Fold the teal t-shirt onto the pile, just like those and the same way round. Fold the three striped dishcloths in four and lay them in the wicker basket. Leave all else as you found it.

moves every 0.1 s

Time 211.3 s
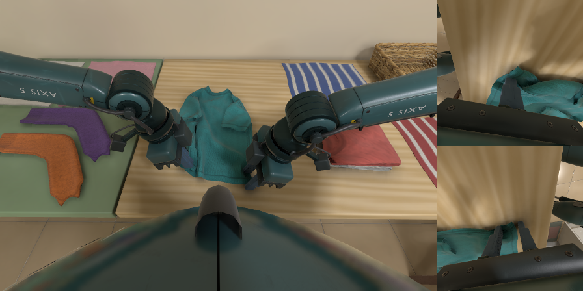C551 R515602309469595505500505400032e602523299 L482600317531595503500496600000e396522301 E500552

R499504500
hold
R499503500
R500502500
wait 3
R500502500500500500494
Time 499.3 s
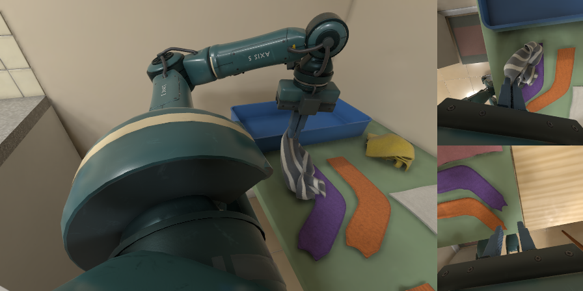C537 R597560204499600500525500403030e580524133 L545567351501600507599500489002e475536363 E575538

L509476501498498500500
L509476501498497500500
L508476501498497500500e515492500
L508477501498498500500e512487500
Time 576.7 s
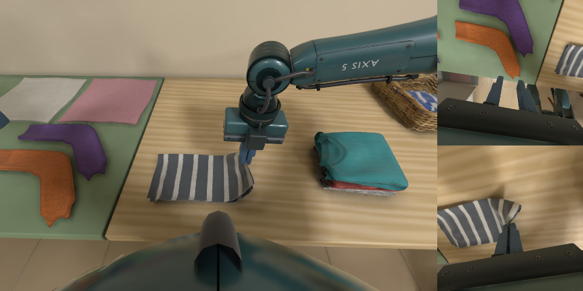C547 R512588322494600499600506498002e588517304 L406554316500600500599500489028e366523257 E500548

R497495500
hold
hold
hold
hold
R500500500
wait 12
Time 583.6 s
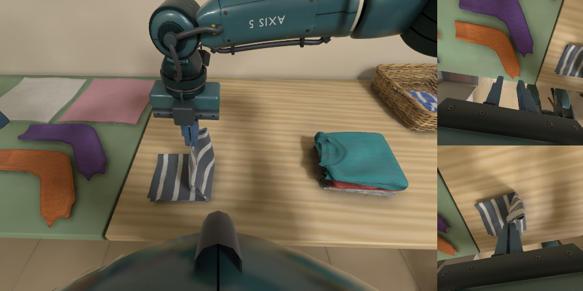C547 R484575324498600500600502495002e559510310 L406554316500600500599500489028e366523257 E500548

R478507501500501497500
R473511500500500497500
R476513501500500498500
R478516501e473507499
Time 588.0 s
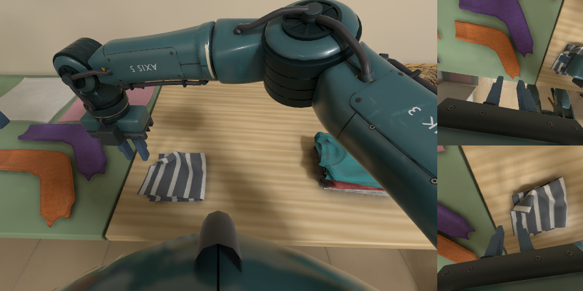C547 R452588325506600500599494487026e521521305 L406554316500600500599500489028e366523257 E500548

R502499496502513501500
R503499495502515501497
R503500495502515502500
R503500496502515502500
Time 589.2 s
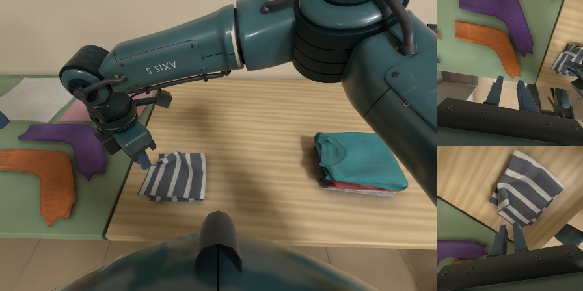C547 R457588320502600507569504428013e528514307 L406554316500600500599500489028e366523257 E500548

R505501497502515502500
R505500496502516502497
R506501496502516502500
R506502497502516502500
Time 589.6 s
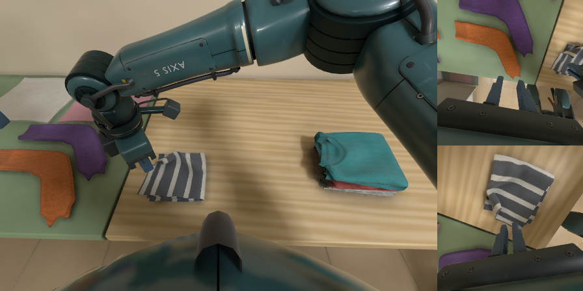C547 R459588318501600509550508414010e530512307 L406554316500600500599500489028e366523257 E500548

R506502498502516502500
R505502498502516502500
R505503497501515502500
R505504497501515502497
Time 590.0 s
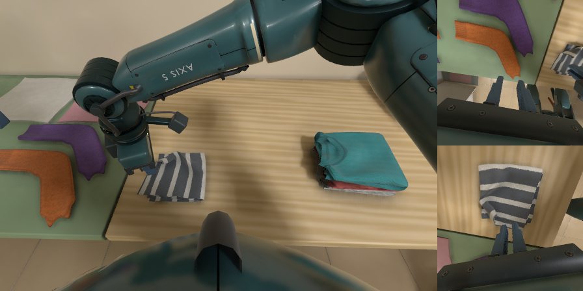C547 R461589317501599512529511405010e532510307 L406554316500600500599500489028e366523257 E500548

R504505499502516502500
R503507500502515502500
R502514501502513502500e496501499
R502522502502510502500e495505500
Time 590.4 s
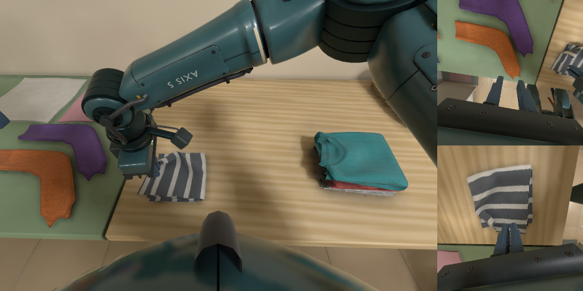C547 R463593317500599514507514401004e532509306 L406554316500600500599500489028e366523257 E500548

R502523502501507501500e495508501
R501519501500505500500
R500511501
hold
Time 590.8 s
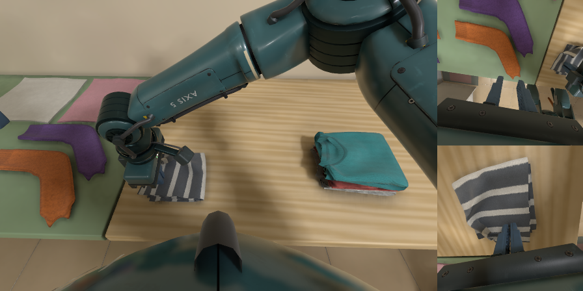C547 R463601317501599515499515401004e530512307 L406554316500600500599500489028e366523257 E500548

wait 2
R500500500
R500502500
R500503500
R500504500
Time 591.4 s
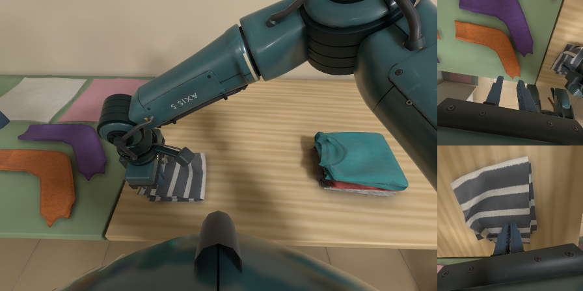C547 R463602317501599515499515401004e530513307 L406554316500600500599500489028e366523257 E500548

R500503501
hold
R500501500
hold
R500501500
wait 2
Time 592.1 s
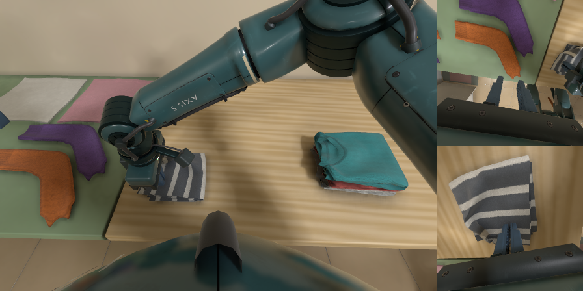C547 R463602318501599515499515401004e530513307 L406554316500600500599500489028e366523257 E500548

R500501501501500500509
R500500503
R500500505500500500516
R500500505
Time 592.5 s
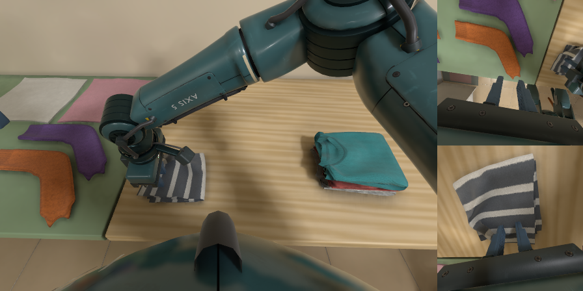C547 R463602319501599516499516401023e530513307 L406554316500600500599500489028e366523257 E500548

R500500505500500500510
R500500506
R500500505500500500510
R501500506
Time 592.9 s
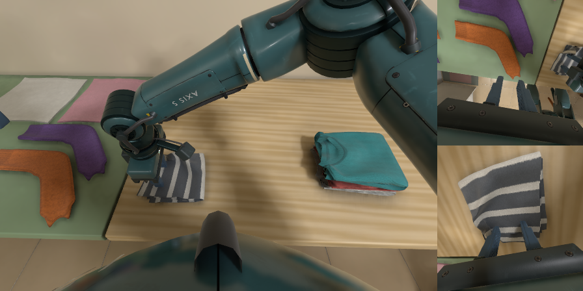C547 R463602321501599516499516401041e530514307 L406554316500600500599500489028e366523257 E500548

R500500505500500500509
R500500506
R500500505500500500510
R501499506
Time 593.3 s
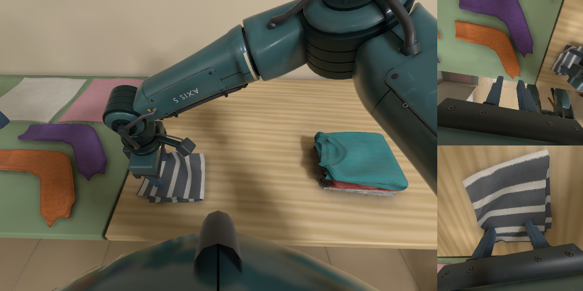C547 R463601324500599516499516401059e530514307 L406554316500600500599500489028e366523257 E500548

R500500506500500500510
R500500506
R500500505500500500510
R500499506
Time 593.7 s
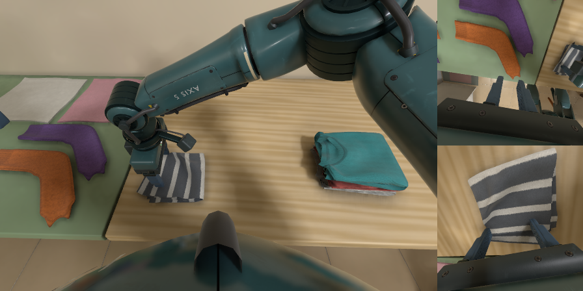C547 R463601326500599515499515401078e531515308 L406554316500600500599500489028e366523257 E500548

R500500505500500500510
R500500506
R500500505501500500509
R500499506
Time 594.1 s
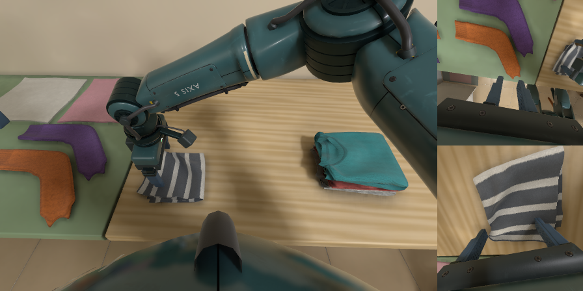C547 R463601328500599516499516401095e531515308 L406554316500600500599500489028e366523257 E500548

R500500504
hold
hold
R500493500500500500500
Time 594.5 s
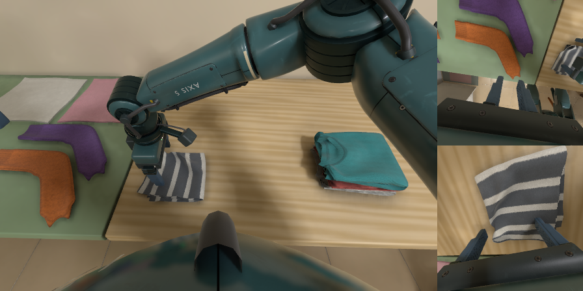C547 R463600329500599516499516401095e531516308 L406554316500600500599500489028e366523257 E500548

R500486500499499500500
R501478500
R501474499499498499497
R502479498499494499500
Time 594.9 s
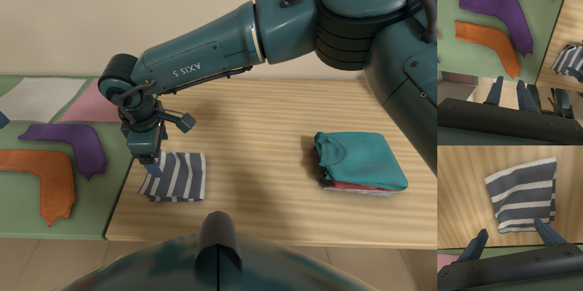C547 R464591328501599514502514401092e533512307 L406554316500600500599500489028e366523257 E500548

R503487499499491500494
R505493499499488500500
R506496498499485500495
R507497498499484499500
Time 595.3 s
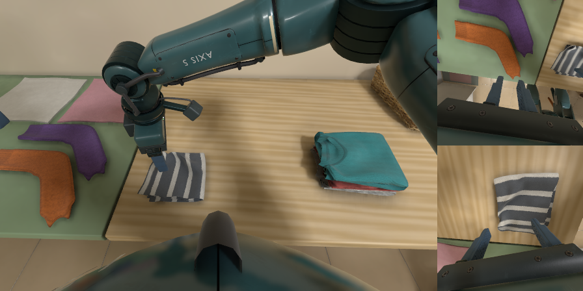C547 R466588328498599513521513403082e537510308 L406554316500600500599500489028e366523257 E500548

R508497498499485499494
R509497498499485500500
R510498497499485500495
R511499497499484500500
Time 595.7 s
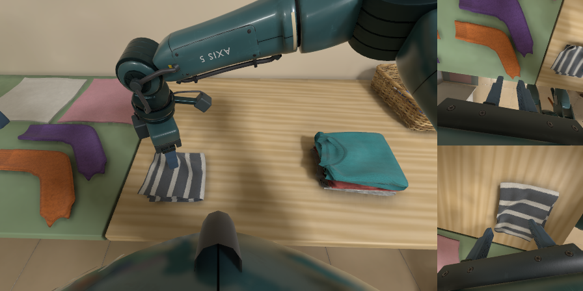C547 R470587327496599511542512410071e543510309 L406554316500600500599500489028e366523257 E500548

R511499498499484499494
R511499498499485499500
R510499498499485500495
R510500497498485500500
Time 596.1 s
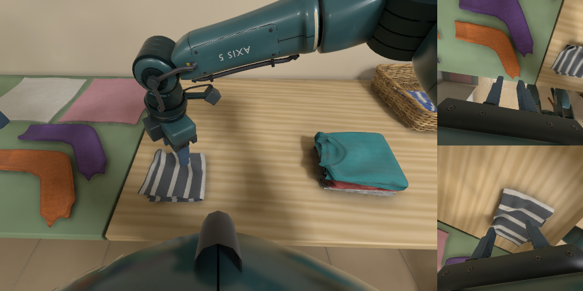C547 R474586326494599509562511422060e549510310 L406554316500600500599500489028e366523257 E500548

R510500497499485499497
R509500497500485500500
R508501498500484501497
R508502498500484501500
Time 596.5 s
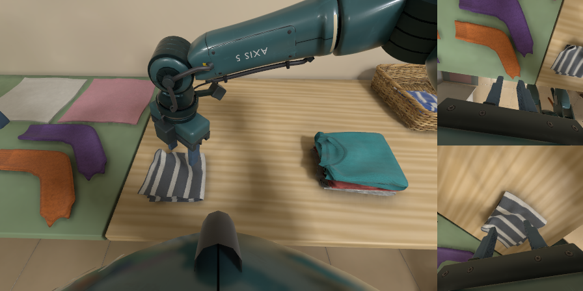C547 R478587325491599507578511438054e554512311 L406554316500600500599500489028e366523257 E500548

R508502498500485500497
R508503498500485500500
R509503498500485501500e511502500
R509504498500485501500e511502500
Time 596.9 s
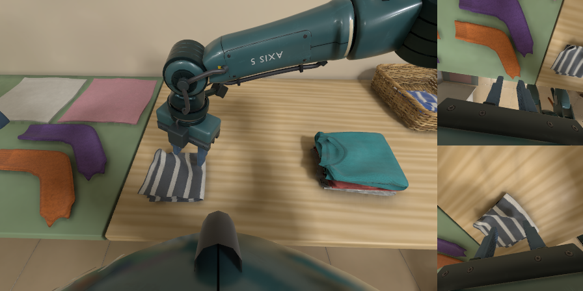C547 R482588324489599505590512457051e559513311 L406554316500600500599500489028e366523257 E500548

R508504498500485500495
R507505498500484500500
R508506498500485501497
R508506498500486501500
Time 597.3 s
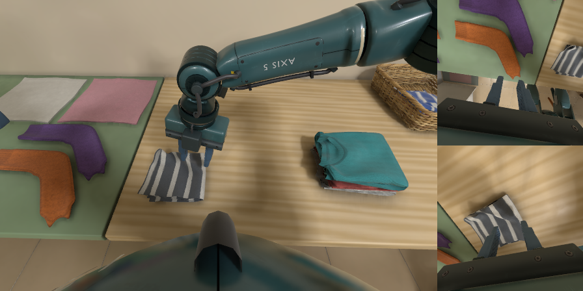C547 R485590323487599502597513479043e563515311 L406554316500600500599500489028e366523257 E500548

R507506498500486501500
R506505498500488500500
R505505498500490500497
R504503499500493500500
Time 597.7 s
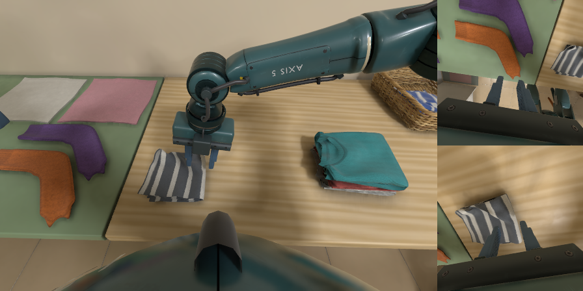C547 R487592322487599500599513495040e567518311 L406554316500600500599500489028e366523257 E500548

R503502499500495500500
hold
R500501500
hold
hold
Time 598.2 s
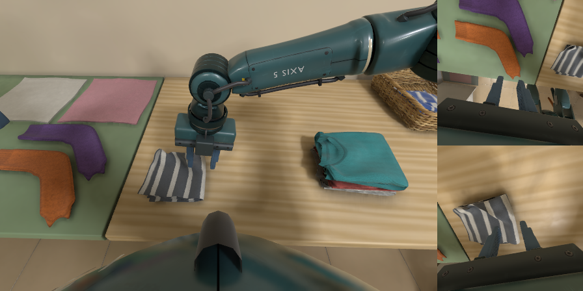C547 R488593322487599500599513499040e567518311 L406554316500600500599500489028e366523257 E500548

R500506500
R499511499
R498514499500500501500
R498513500
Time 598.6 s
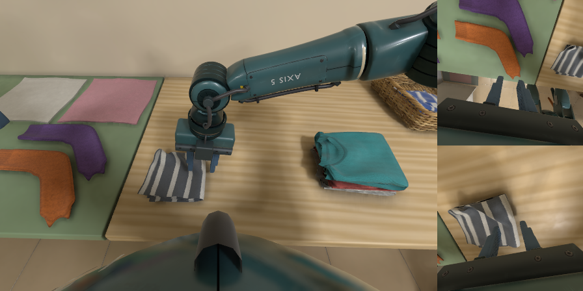C547 R488596322486599500599514498040e567521312 L406554316500600500599500489028e366523257 E500548

R499513500
R499513500
R499508500
hold
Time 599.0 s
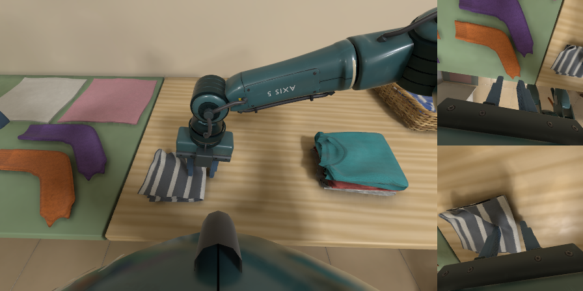C547 R487601322486599500599514498040e566523312 L406554316500600500599500489028e366523257 E500548

hold
R500500500
R500502500
R500505500
R499507500
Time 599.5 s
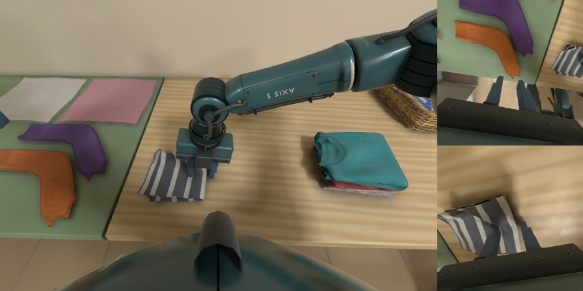C547 R487603322486599500599514498040e566524313 L406554316500600500599500489028e366523257 E500548

R499506500
R500505500
hold
R500504500
R500503500
hold
R500502500
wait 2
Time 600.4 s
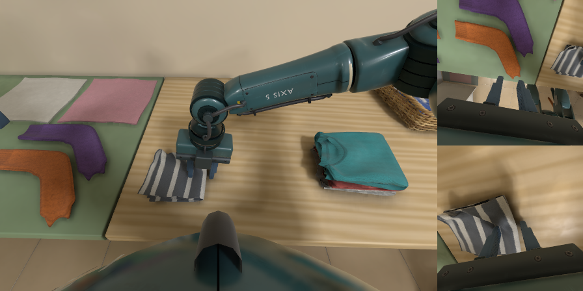C547 R487603322486599500599514498039e565524313 L406554316500600500599500489028e366523257 E500548

R499502500500500500496
R498503500
R497502500500500501493
R496502500
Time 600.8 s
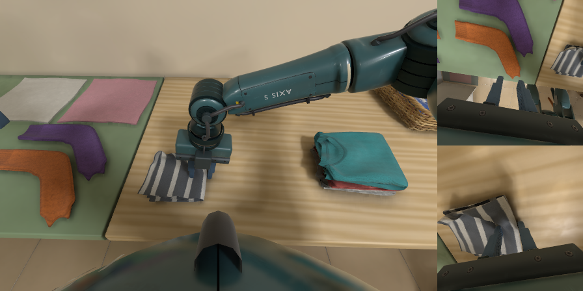C547 R487603322487599500599513498032e565524313 L406554316500600500599500489028e366523257 E500548

R496502500500500501492
R495502500
R496501500500499501497
R496501500
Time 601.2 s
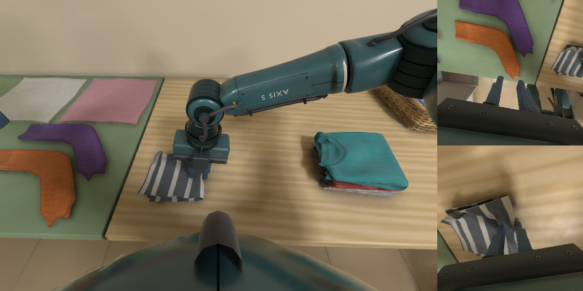C547 R485603322486599500599514499022e564525313 L406554316500600500599500489028e366523257 E500548

R497501500500500500494
R496502500
R497502500500500500496
R497501501
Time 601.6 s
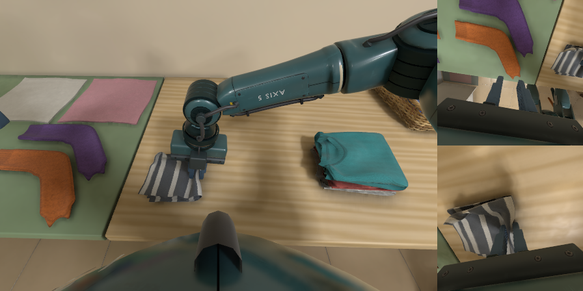C547 R484603322486599500599514499012e563525313 L406554316500600500599500489028e366523257 E500548

R497501501500500500496
R497502500
R497502500500500500496
R497502500
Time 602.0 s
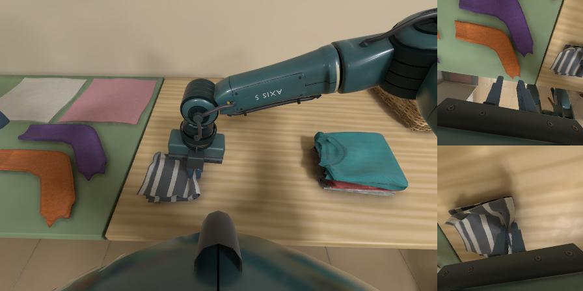C547 R483603322486599500599514499008e562525313 L406554316500600500599500489028e366523257 E500548

hold
R499502499500500500500
hold
R500502500
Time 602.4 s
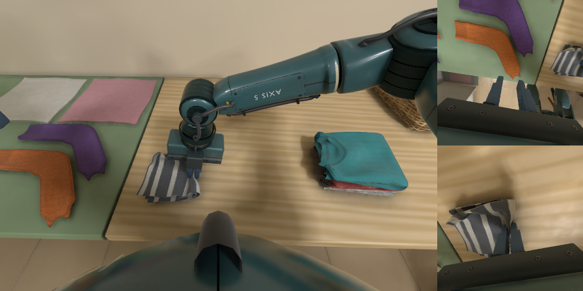C547 R482603322486599500599514499005e561525313 L406554316500600500599500489028e366523257 E500548

R500502500500500500490
hold
R500503500
hold
R500503500
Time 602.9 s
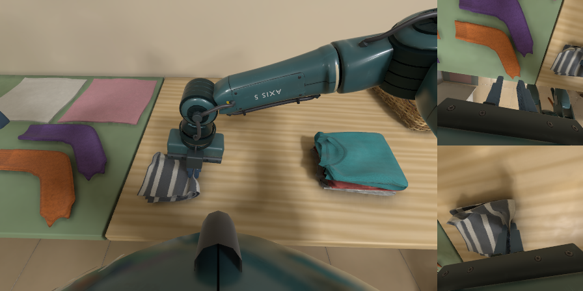C547 R482603322485599500599515499004e562525313 L406554316500600500599500489028e366523257 E500548

R500502499
hold
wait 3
R500499500
R500496500
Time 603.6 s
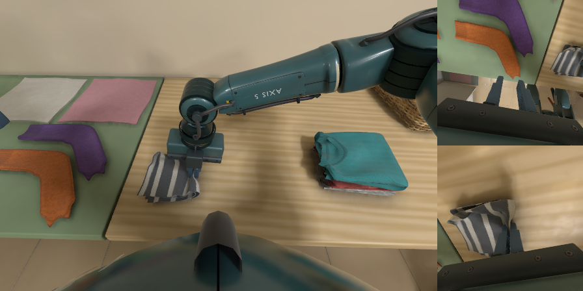C547 R482602322485599500599515499003e562525313 L406554316500600500599500489028e366523257 E500548

R499493500
R498489500500500499500
R497484500
R496480500
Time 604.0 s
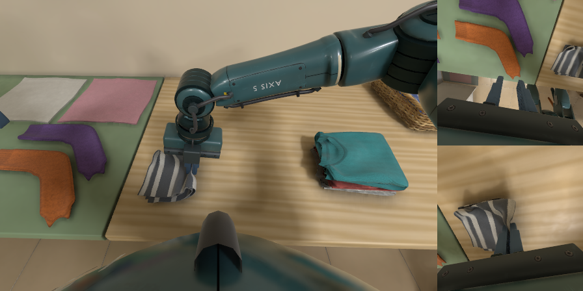C547 R481597322486599500599514499003e561522313 L406554316500600500599500489028e366523257 E500548

R494479500
R493480500500500499500
R491480500
R491480500500500499500
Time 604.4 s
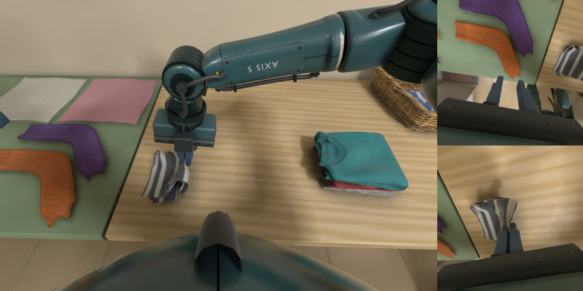C547 R479589322487599500599513499003e559518312 L406554316500600500599500489028e366523257 E500548

R492480501500500499500
R493479501
R494478501500500499500
R495479501500500499500
